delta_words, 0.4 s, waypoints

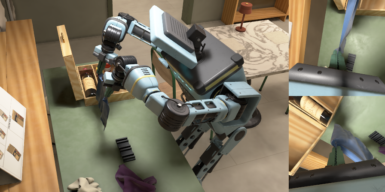R -196 908 1334, -34 93 -13, 85 25 -46, 3. L -138 905 1146, -42 90 14, 89 37 28, 2. Base. Camera 1192, 2 62 78, 100 -3 0

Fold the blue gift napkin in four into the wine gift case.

R right 34 down 26 away 1 cw 1 open 2 L right 33 down 26 near 2 tipaway 1 close 1 B499500500
